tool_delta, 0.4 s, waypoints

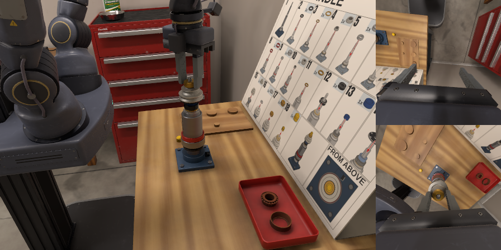R -8 246 611, 0 100 0, 75 0 -66, 37. L -27 140 1022, 0 100 0, -14 0 99, 110. Base. Camera 481, -3 52 86, 100 5 0

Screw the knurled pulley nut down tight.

R500500500500500405500 L500500500500500500500 B500500500
